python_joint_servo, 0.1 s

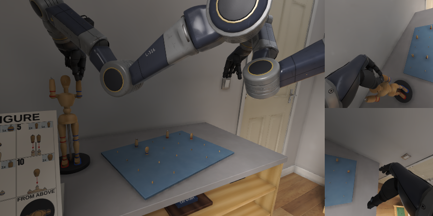R joints -61 67 51 102 -55 -96 -19, 506 -66 369, 0 0 -100, 100 0 0, 96, tips 15 -12 123, 21 106 124, 4 106 125, -13 107 122, -28 104 102. L joints 54 66 6 59 31 -109 -56, 458 589 348, 1 0 -100, -97 23 -1, 0, tips 15 -37 123, 16 -53 124, 6 -44 69, -9 -40 61, -21 -39 56. Torso joints 733. Base. Camera -250 414 394, 95 -20 -22, -19 -98 4
right.servo_j([-1.059, 1.171, 0.884, 1.787, -0.959, -1.684, -0.340])
right.gripper.move(0.096)
right.move_thumb(0.015, -0.012, 0.123)
right.move_index(0.021, 0.106, 0.124)
right.move_middle(0.004, 0.106, 0.125)
right.move_ring(-0.013, 0.107, 0.122)
right.move_little(-0.028, 0.104, 0.102)
left.servo_j([0.946, 1.156, 0.113, 1.034, 0.542, -1.899, -0.986])
left.gripper.move(0.000)
left.move_thumb(0.015, -0.037, 0.123)
left.move_index(0.016, -0.053, 0.124)
left.move_middle(0.006, -0.044, 0.069)
left.move_ring(-0.009, -0.040, 0.061)
left.move_little(-0.021, -0.039, 0.056)
torso.move(0.733)
base.move(0.000, 0.000, 0.000)

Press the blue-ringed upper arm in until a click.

right.servo_j([-1.059, 1.174, 0.881, 1.778, -0.962, -1.682, -0.335])
left.servo_j([0.948, 1.146, 0.111, 1.017, 0.536, -1.890, -0.995])
left.move_thumb(0.016, -0.046, 0.121)
left.move_index(0.018, -0.045, 0.122)
left.move_middle(0.006, -0.044, 0.066)
left.move_ring(-0.010, -0.040, 0.060)
left.move_little(-0.021, -0.039, 0.054)
